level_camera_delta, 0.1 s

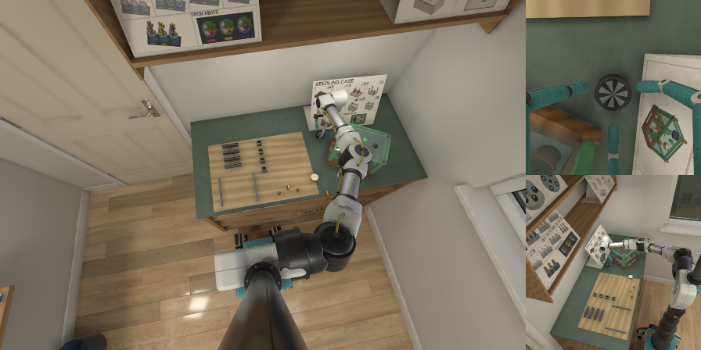R 358 1109 710, 0 100 0, 36 0 93, 69, tips 0 -41 200, 35 20 199, -35 20 199. Base. Camera 1161, 0 93 36, 100 0 0

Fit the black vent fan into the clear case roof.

R499526501499500500501t500501500i500500500m500500500 B500500500
